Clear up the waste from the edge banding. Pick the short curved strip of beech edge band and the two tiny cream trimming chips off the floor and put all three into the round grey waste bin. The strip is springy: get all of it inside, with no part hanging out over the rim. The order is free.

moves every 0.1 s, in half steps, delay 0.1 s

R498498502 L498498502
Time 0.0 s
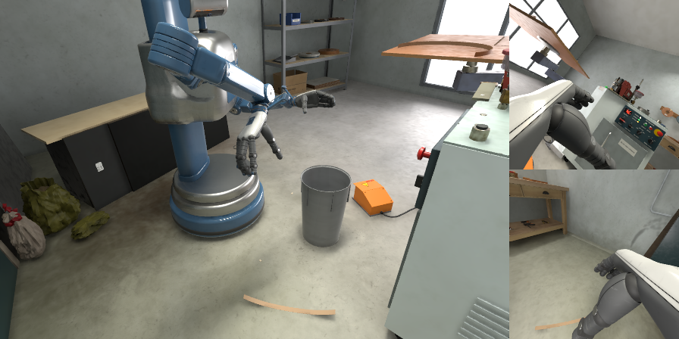C531 R501629481529590468433495426136t521485675i530648677m506649678r482650673l460647646e440524456 L581627636519510402408535485136t521515675i530352677m506351678r482350673l460353646e455659753

Ri499500500m500498500
Ri497500500m500473498r500485502l500497502
Ri494500500m501437479r501441491l502469509
Ri493500499m502422446r502416458l509424494
Rm503443438r503427424l511413455 L500498500
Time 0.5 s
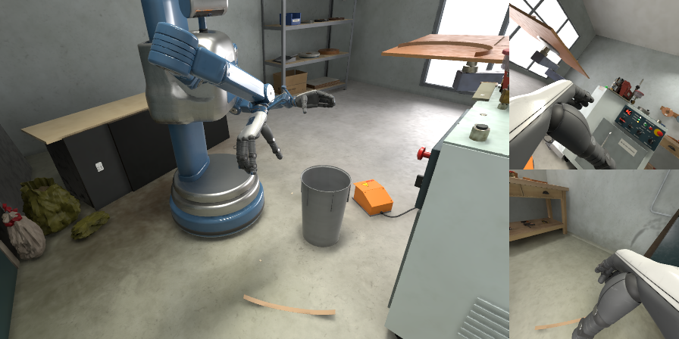C531 R501629481529590468433495426111t521484675i524647677m507586656r483591662l463611655e440524456 L580627636519511402408535485136t521515675i530352677m506351678r482350673l460353646e455659753

Rm502475455r501466432l506443432
Rm501495482r501493463l502483450
Rm500498491r501500491l501500480
Ri499501500m500500493r501500498l501501493
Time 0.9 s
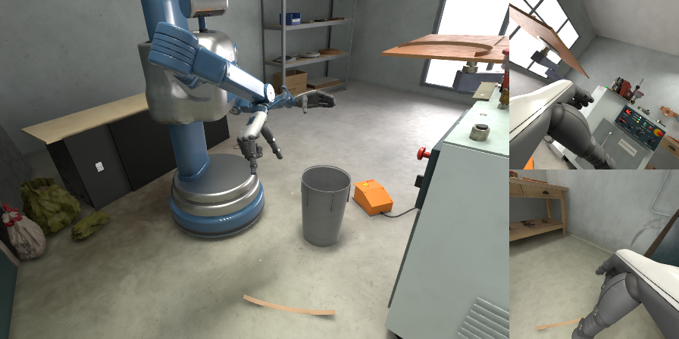C531 R501629481529590468433495426097t521484675i522643678m508562611r485557595l469554590e440524456 L581627636519510402408535485136t521515675i530352677m506351678r482350673l460353646e455659753

R496502503504502501500t500503501i499498500m500500495l501501495e503492504
R493512508511506502500t500507501i500494500e504480507
R490522512519510502500t500510501i500491500e495490503
R487530517526514505500t500511501i500490500e480514492
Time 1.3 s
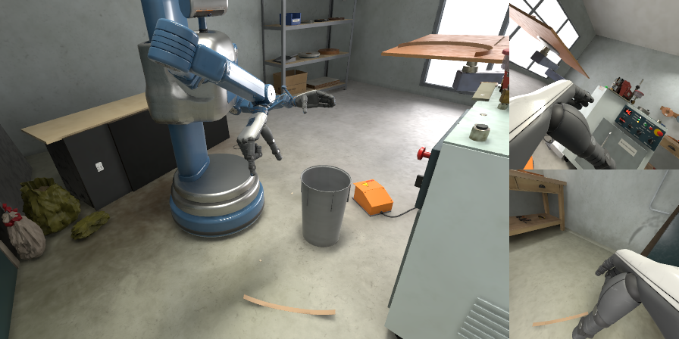C531 R500632483527593474430500429087t522491677i522637678m508562606r486557594l470555585e439522456 L581627636519510402408535485136t521515675i530352677m506351678r482350673l460353646e455659753

R486534519530518506500t500510500i500490500e470532486
R486538519532518506500t500511500i500490500
R486538521532518506500t500511500i500490500
R486536521531518504500t500511500i500490500
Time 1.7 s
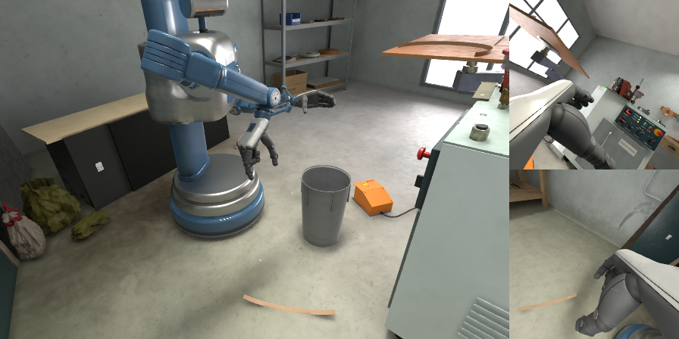C531 R497641488520598493421512440067t522505677i521624678m508562606r486557594l470555585e433530453 L581627636519511402408535485136t521515675i530352677m506351678r482350673l460353646e455659753

R487536523531518504500t500511500i500489500
R487536523533518503500t500510500i500489494
R488534523531520502500t500509499i500489488
R488534523531520502500t500509494i501490482
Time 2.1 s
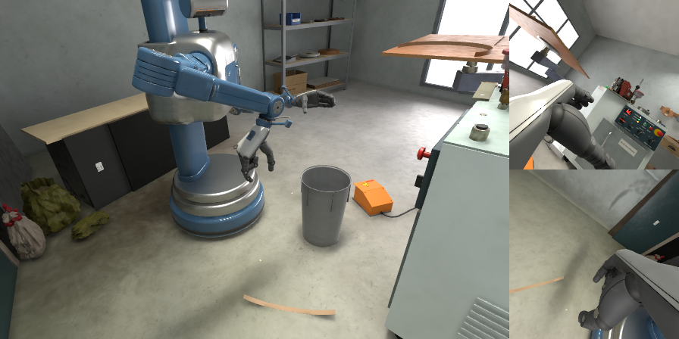C531 R495650494518597513413522457047t522517677i522609672m508562606r486557594l470555585e425540451 L581627636519511402408535485136t521515675i530352677m506351678r482350673l460353646e455659753

R491532524531522500500t500510486i502491484
R491530526531522500500t500509484i502491491
R493530526529522500500t500503491i502490497
R495530526528522498500t501504492i501494499
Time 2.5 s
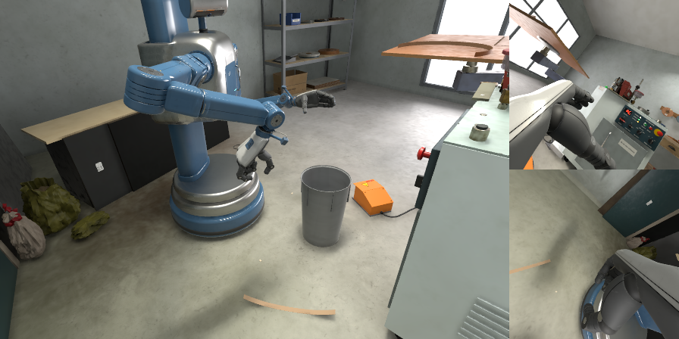C531 R493657501522592532407529478029t522529661i524597657m508562606r486557594l470555585e417550450 L581627635519511402408535485136t521515675i530352677m506351678r482350673l460353646e455659753

R497528525528524498500t502506493i501494499
R497526525526524499500t501509494i500495500
R499524525526526499500t501510497
R499524525526526499500t501509499i500497500
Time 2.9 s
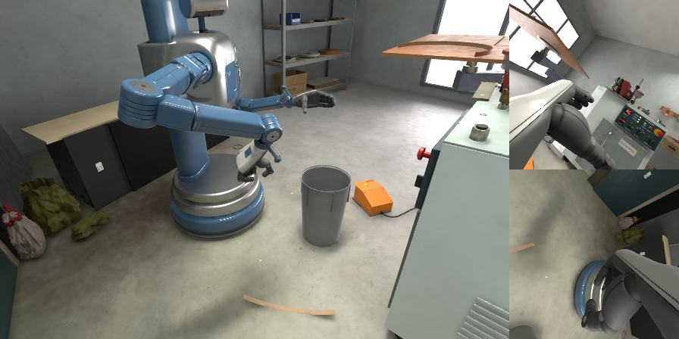C531 R494663507529584545405532503018t523537655i525591657m509562605r486557594l470555585e409560450 L581627636519511402408535485136t521515675i530352677m506351678r482350673l460353646e455659753

R499526525526526497500t501504500
R501524522524528497500
R501524522524528497500t500501500e461542510
R505524522524528497500t500498500e468538511
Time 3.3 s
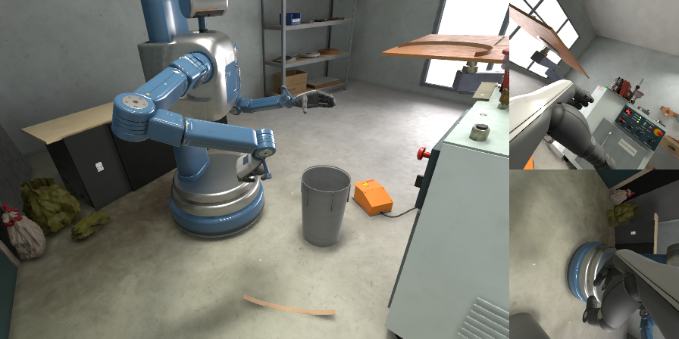C531 R495668512541575553409530528013t524542655i525590657m509562605r486557594l470555585e400570452 L581627635519511402408535485136t521515675i530352677m506351678r482350673l460353646e455659753

R504524520522530497500t500502499i500496498m500500499r500500498l500500498e464542514
R506522519520530498500t500501500i500499500m500500501r500500499l500500499e459548517
R506522519520530498500i500498499m501500500e457550519
R506522517520530498500t501505499i501496499m500500498r500501498l501501498e457548521
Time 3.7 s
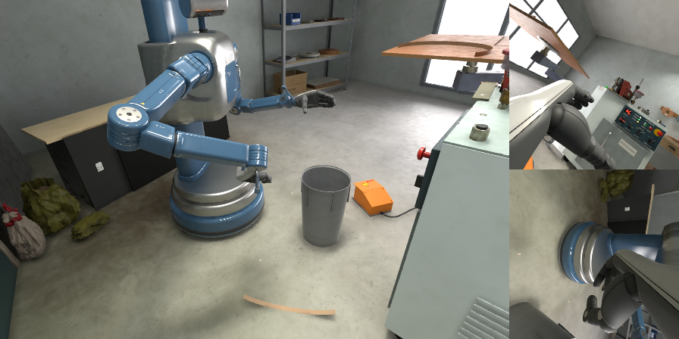C531 R497673516553566553418524552011t524543654i525589656m509561605r486557593l469555584e392579455 L581627635519511402408535485136t521515675i530352677m506351678r482350673l460353646e455659753

R505524515520532498500t500501500i500501500m500501500r500500501l501500501
R507522515518532500500r500500501 L498498502
R507524515516532501500i499503501m500500502
R507524513516532501500
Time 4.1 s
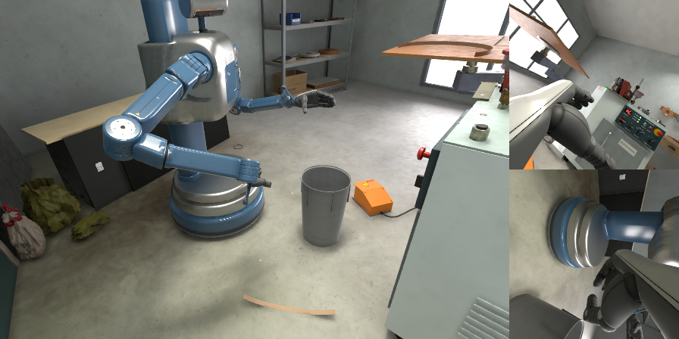C531 R500679519565559548433514573010t525544654i525589656m509562605r486557594l470555585e383590460 L581627636520511402408535485136t521515675i530352677m506351678r482350673l460353646e455659753

R506526511516534501500
R508526509515534503500
R506528509513534503500
R506528509513534503500
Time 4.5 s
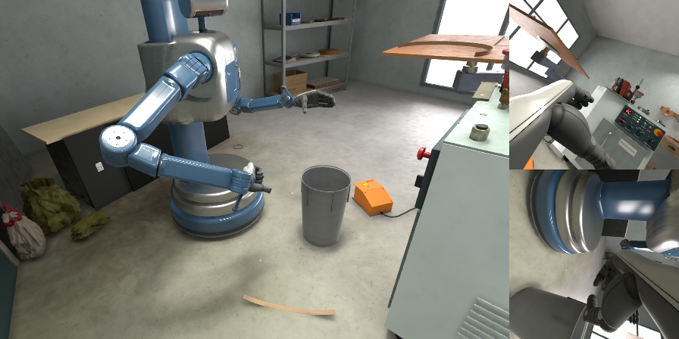C531 R502685520575556537454503589010t524544654i525589657m509562606r486557594l470555585e374600468 L581627636519511402408535485136t521515675i530352677m506351678r482350673l460353646e455659753

R506528507513534505500
R506530507511534506500
R503532505512534508500
R503532505512534508500
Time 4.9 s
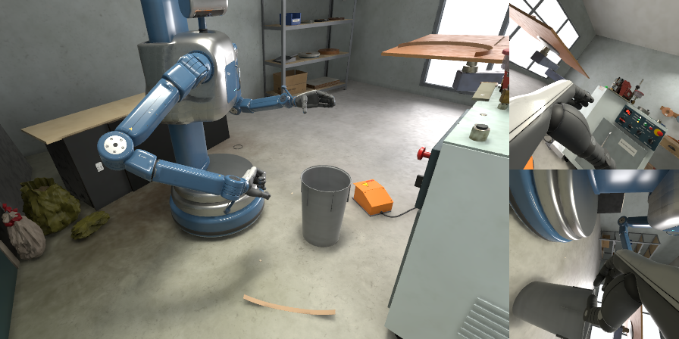C531 R504692521579557522478492597010t524544654i525589657m509562606r486557594l470555585e367608475 L581627636519511402408535485136t521515675i530352677m506351678r482350673l460353646e455659753

R503532504510534510500
R501534504508532511500
R499536504509532512500
R497538505509532514500
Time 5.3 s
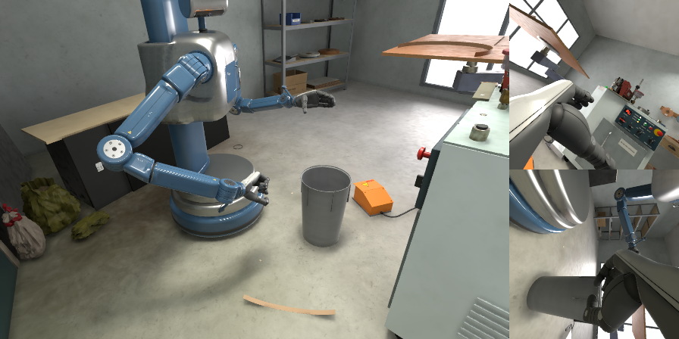C531 R505701520577563508504483598010t524544654i525589657m509562606r486557594l470555585e363612480 L581627636519511402408535485136t521515675i530352677m506351678r482350673l460353646e455659753

R497538505509532514500e498500502
R497540507507532515500
R495540507508530517500
R491540508508530519500
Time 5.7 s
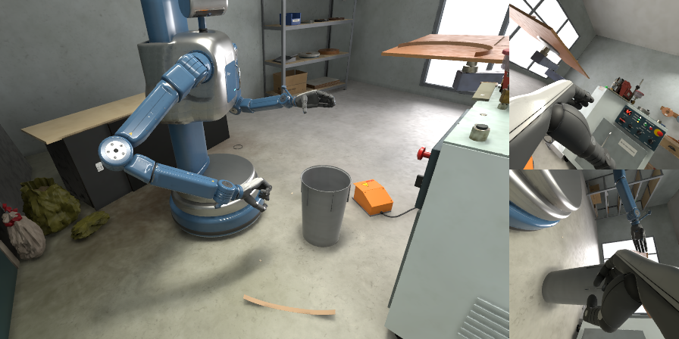C531 R504711521569572494530479593010t524544654i525589657m509562606r486557594l470555585e364612480 L581627636520511402408535485136t521515675i530352677m506351678r482350673l460353646e455658753

R489542508506528521500
R488544509507526523500
R486544511509526523500
R486542511509526523500
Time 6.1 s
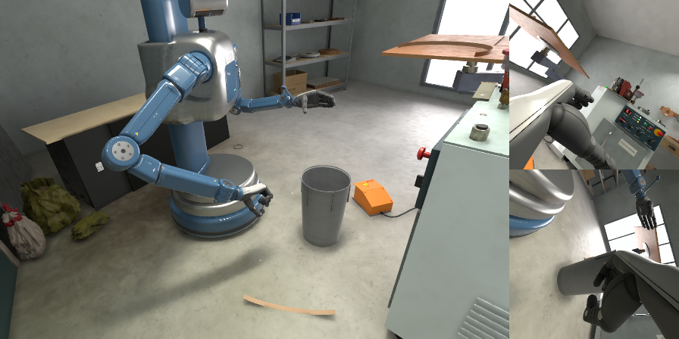C531 R501722522554583486552480583010t524544654i525589657m509562606r486557594l470555585e374608472 L581627636520511402408535485136t521515675i530352677m506351678r482350673l460353646e455658753

R484542512507524525500
R484542510507522525500e573486460
R481542508507522525500e553502479
R482540510507518525500e543510489
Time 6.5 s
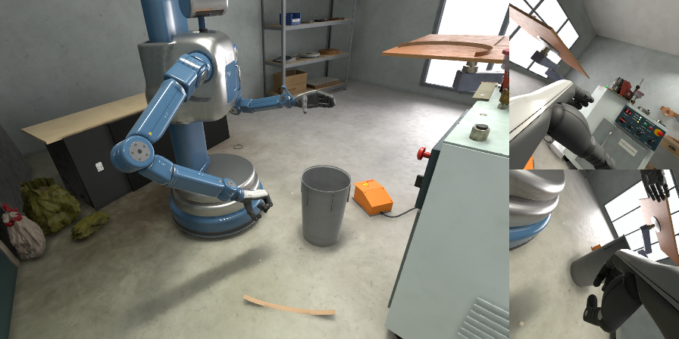C531 R497733524534592483570487571010t524544654i525589657m509562606r486557594l470555585e388607465 L581627636519511402408535485136t521515675i530352677m506351678r482350673l460353646e455659753

R486532509506516521500e539508492
R488526509505514515500e533506493
R491518508504508511500e523506495
Re512502498
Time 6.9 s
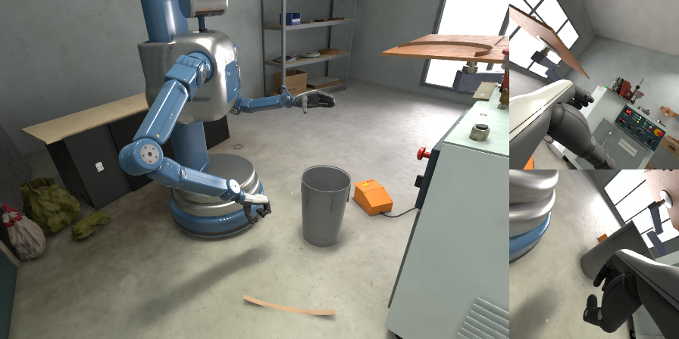C531 R493740526520597484578494563010t524544654i525589657m509562606r486557594l470555585e394609464 L581627636520511402408535485136t521515675i530352677m506351678r482350673l460353646e455659753

hold
hold
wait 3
R500496500
hold
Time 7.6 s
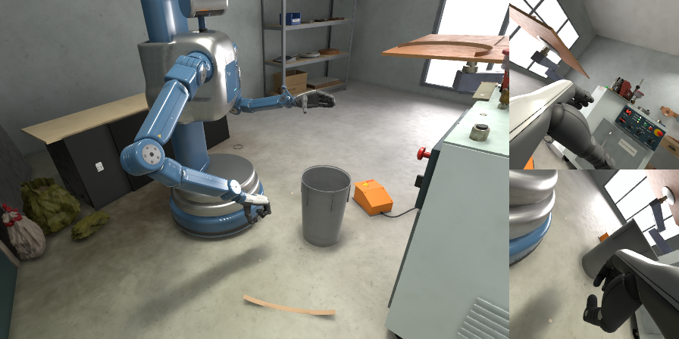C531 R493740526520597484577495563010t524544654i525589657m509562606r486557594l470555585e395608463 L581627636520510402408535485136t521515675i530352677m506351678r482350673l460353646e455658753

hold
hold
R498500500 L498502500e502506500
R498514500e502516500 L498514500e502518500
R500530500e502534500 L498530502e502532500
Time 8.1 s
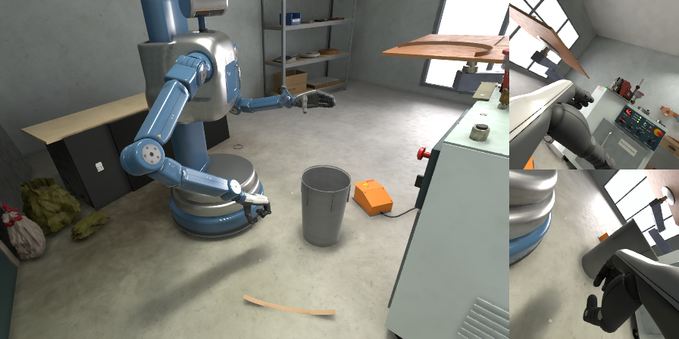C531 R493740526520597484577494563010t524544654i525589657m509562606r486557594l470555585e395610463 L580628635519511402408535485136t521515675i530352677m506351678r482350673l460353646e455660754

R500542500e500546502 L500544502e503538504
R498546500e500548502 L500548502e506538507
R498542502e502544500 L498542502e503540504
R500530502e502536498 L498528502e498548490
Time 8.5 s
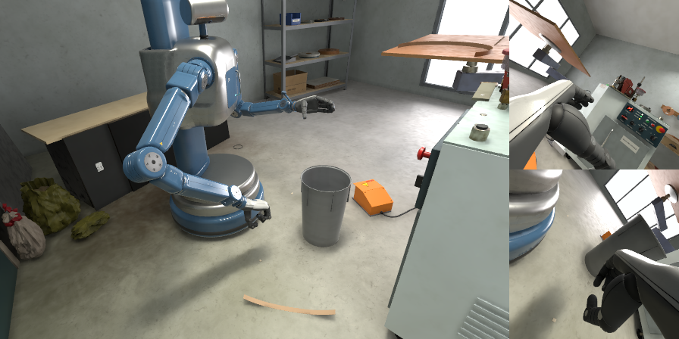C531 R493750526520597484577495563010t524544654i525589657m509562606r486557594l470555585e395619464 L581638636520511402408535485136t521515675i530352677m506351678r482350673l460353646e456668755

R500512500e502518498 L498512500e498530488
Re502504498 Le501508496
hold
hold
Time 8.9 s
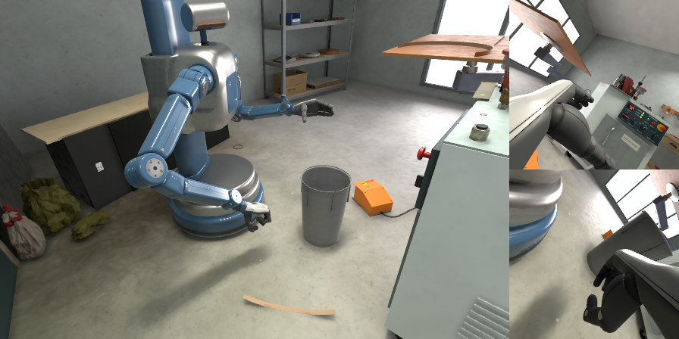C531 R493753526520597484577494563010t524544654i525589657m509562606r486557594l470555585e395622463 L580640636520510402408535485136t521515675i530352677m506351678r482350673l460353646e455672753

hold
R502516489503500504500
R504536479506500507500
R504550471508500509500
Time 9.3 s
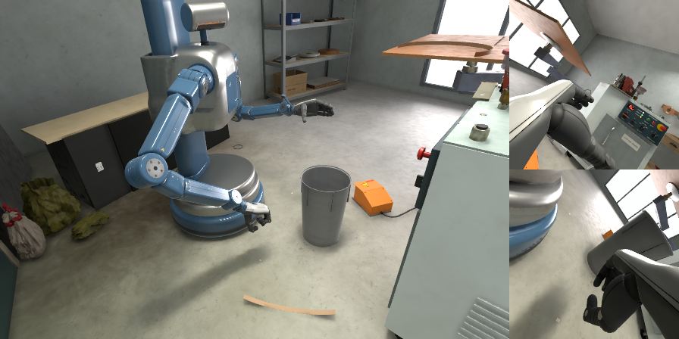C531 R493756524518597485578495563010t524544654i525589657m509562606r486557594l470555585e397623463 L580640636520511402408535485136t521515675i530352677m506351678r482350673l460353646e455672753

R502556469508498511500
R503558467508498511500
R505554466508500511500
R504552469508500511500
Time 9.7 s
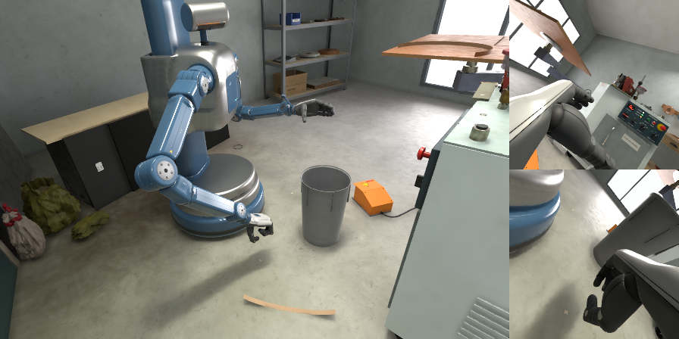C531 R494769518511599492577497564010t524544654i525589657m509562606r486557594l470555585e407626462 L580641636520511402408535485136t521515675i530352677m506351678r482350673l460353646e455672753

R504552469508498511500
R502552469508498511500
R502546471506500511500
R501540475504500509500
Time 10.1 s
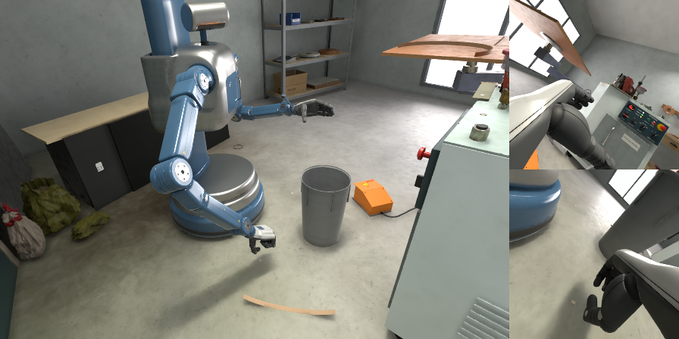C531 R495781512503600498577499564010t524544654i525589657m509562606r486557594l470555585e421628462 L580641636520511403408535485136t521515675i530352677m506351678r482350673l460353646e455672753

R503524485503500505500
R501508494
hold
hold
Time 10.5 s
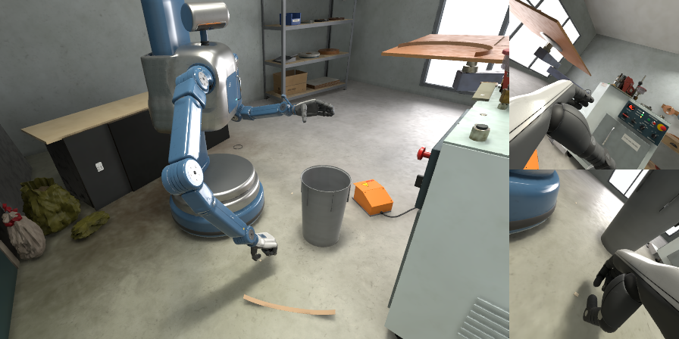C531 R495785509500600500577500564010t524544654i525589657m509562606r486557594l470555585e426629463 L580640636520511402408535485136t521515675i530352677m506351678r482350673l460353646e455672754

R498500502
R495514507
R492528512500498500500
R489540517
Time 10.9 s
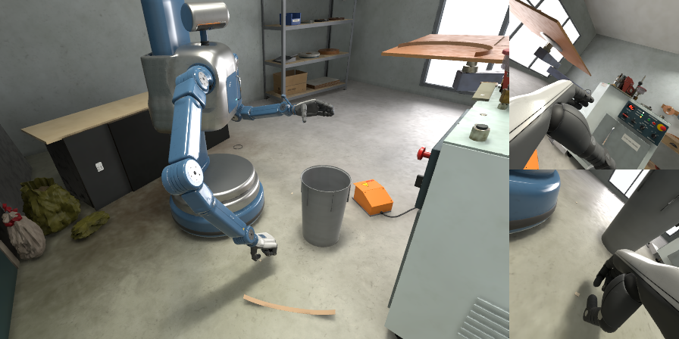C531 R495788510500600500577500564010t524544654i525589657m509562606r486557594l470555585e426632464 L580640636519510402408535485136t521515675i530352677m506351678r482350673l460353646e455672754

R490546512
R492542512
R495534507
R498524502
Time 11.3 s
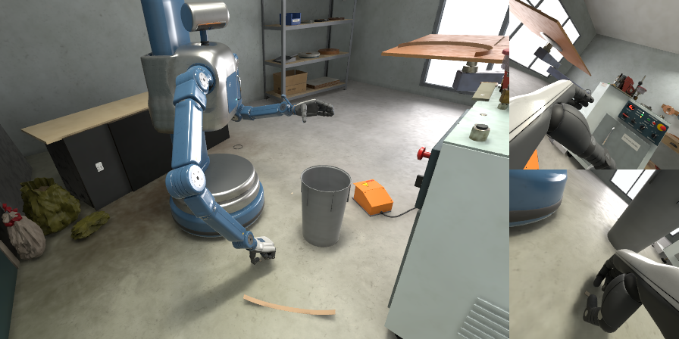C531 R493797512500600501576500565010t524544654i525589657m509562606r486557594l470555585e426640469 L580640636519511402408535485136t521515675i530352677m506351678r482350673l460353646e455672754

R500516500
R500510500498500500500
R500508500
R498506500
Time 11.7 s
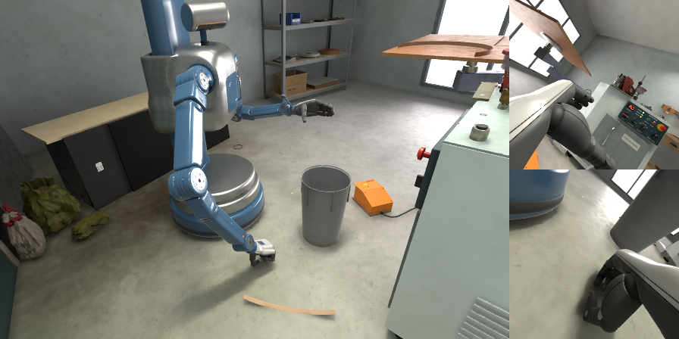C531 R493801513500600500576500565010t524544654i525589656m509562606r486557594l470555585e427642471 L580640636519510402408535485136t521515675i530352677m506351678r482350673l460353646e455672754

hold
hold
Rt500505500i500498501
Rt500506500i500497501
hold
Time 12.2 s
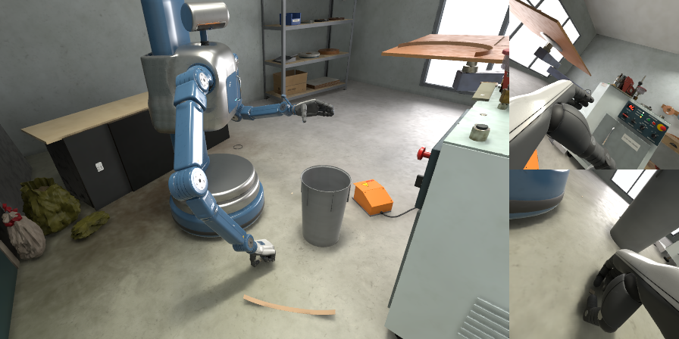C531 R493801513500600500576500565008t524546654i525588655m509562605r486557594l470555585e427642471 L580641636519510402408535485136t521515675i530352677m506351678r482350673l460353646e455672754

Ri500497501
Rt500502500i500496501
hold
Rt500502500
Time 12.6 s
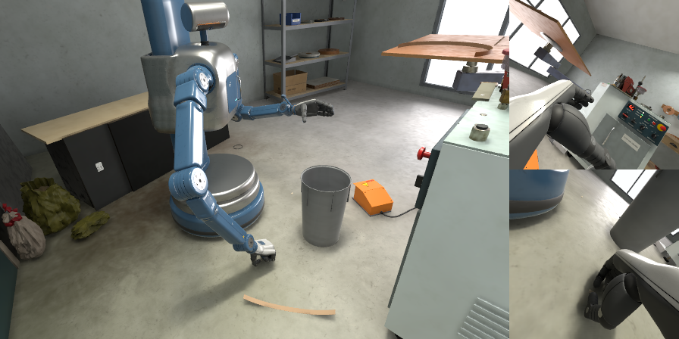C531 R494801513500600500576500565002t524550654i525586656m509562605r486557594l470555585e427642471 L580640636520510402408535485136t521515675i530352677m506351678r482350673l460353646e455672754

Rt500503501i501496501
R493506497
Rt500503500
Rt500504499i500495500
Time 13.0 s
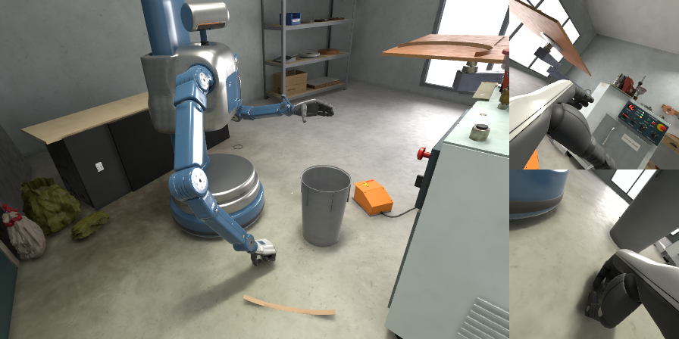C531 R494801513500600500576500565000t525553655i526585656m509562605r486557594l470555585e427642471 L580640636519510402408535485136t521515675i530352677m506351678r482350673l460353646e455672754

hold
Rt500503500
Rt500502501i501496501
Rt500503501
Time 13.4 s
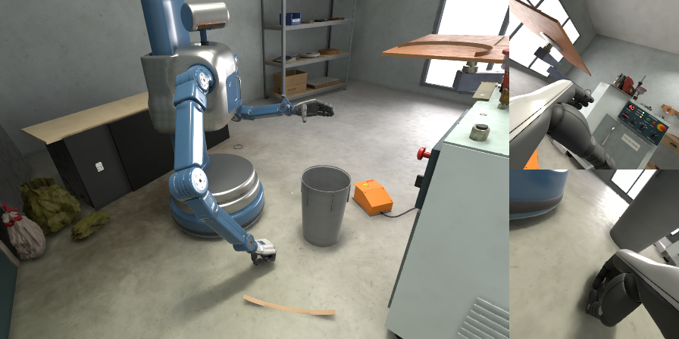C531 R494801513500600500576500565000t525557654i526583656m509562605r486557594l470555585e427642471 L580641636519510402408535485136t521515675i530352677m506351678r482350673l460353646e455672754

Rt500503500
Ri500495500
Rt500501498i500498499m500500499l500500499
Rt500503497i500496498m500500496r500501496l500500497
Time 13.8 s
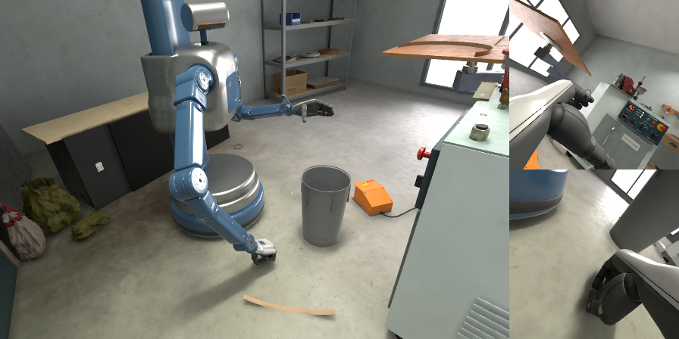C531 R494801513500600501576500565000t525558655i526582657m509562605r486557594l470555585e427642471 L580640636519510402408535485136t521515675i530352677m506351678r482350673l460353646e455672754

Rm500499495r500500496l501500496
Rm500500495r500500496l501501496
Rm500500495r500500496l501501496
Rm500500495r500500496l501501496
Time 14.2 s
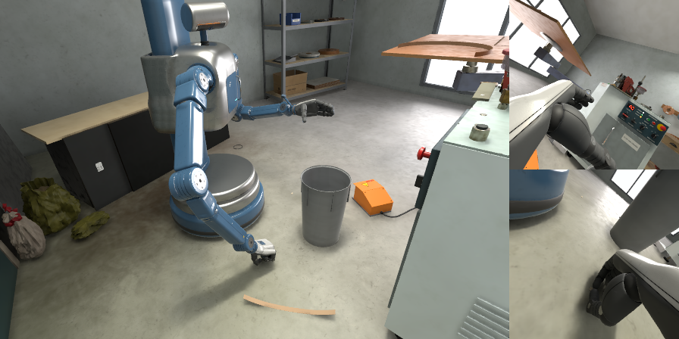C531 R494801513500600500576500565000t524558654i526582656m509561600r486557589l470556581e427642471 L580640636519510402408535485136t521515675i530352677m506351678r482350673l460353646e455672754

Rm500500496r500501496
Rm500500496r500501496l500501497
R493500497
R493492497m500501497r499501497l500501498
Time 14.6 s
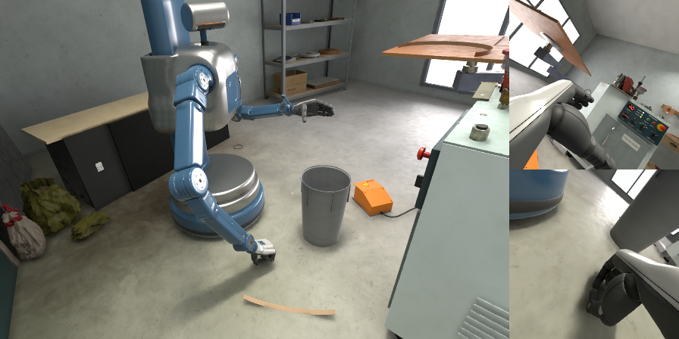C531 R494801513500600500576500565000t524558654i526582656m509562594r486558584l470557576e427642471 L580640636519510402408535485136t521515675i530352677m506351678r482350673l460353646e455672754

R498486498m500502498r499502498l500501498
R500480500t501503499i501497499
R500472500t500502499i500498499m500500501r500501500l501500500
R502462500m500499503r500500502l501499502
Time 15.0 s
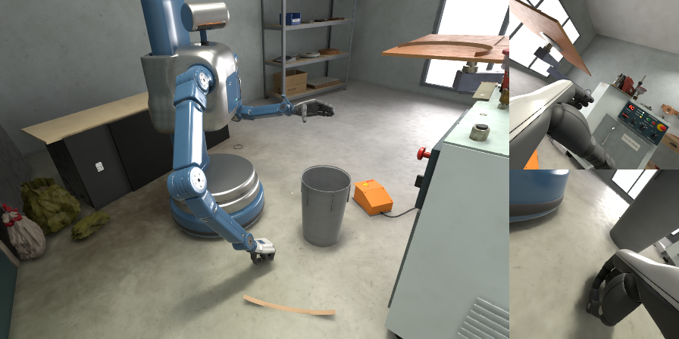C531 R493798512500600500576501565000t524558654i526582656m509563592r486559582l469558574e426639469 L580640636519510402408535485136t521515675i530352677m506351678r482350673l460353646e455672754

R509442504500502498500
R516420507499506496500m500500503r500500502l501499502
R525406513501508494500
R532400518500512492500
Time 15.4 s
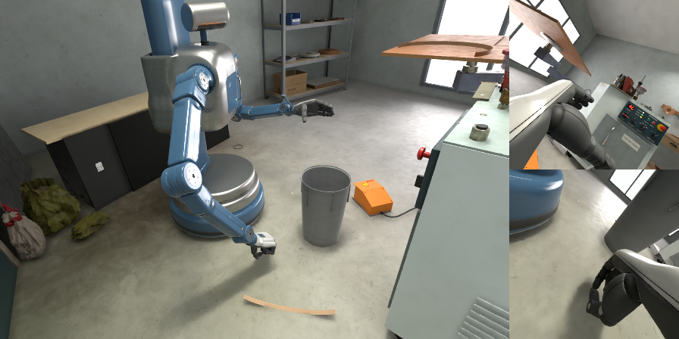C531 R495784514502600499578499563000t524558654i526582656m509562595r486559585l470557577e420629463 L580640636519510402408535485136t521515675i530352677m506351678r482350673l460353646e455672754

R539398520500514492500
R539398522500512492500i501497499
R541400522502512489500t501503499m500500499r500500499l500501499
R539400522502514489500i501496499m500500498r500501498
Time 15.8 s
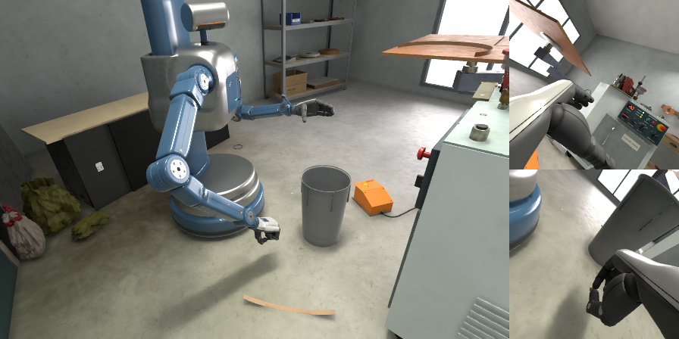C531 R504762518508600499583494555000t524558654i526582656m509562596r486559585l470557577e411621460 L580640636519510402408535485136t521515675i530352677m506351678r482350673l460353646e455672754

R539400522500514492500m500501497r500501497l500501498
R541398522500514490500m500501497
R539400522500514490500t500503499i500497498
R539402522500514490500l500501499
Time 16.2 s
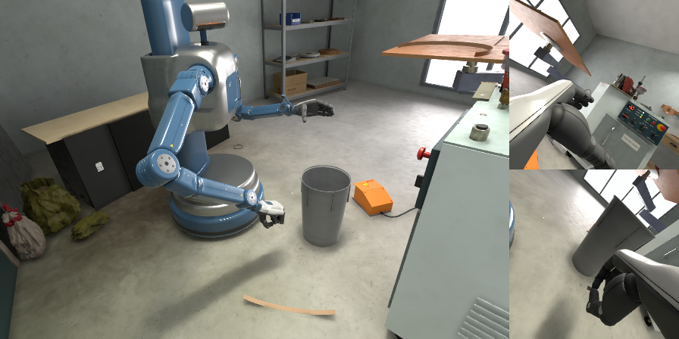C531 R512740523514599498588488546000t525558654i526581657m509563593r486560582l469558575e405615458 L580640636519510402408535485136t521515675i530352677m506351678r482350673l460353646e455672754

R541400522500514490500m500500499
R539400522500514492500e504478491
R544402523500514492500
R546402525500514490500
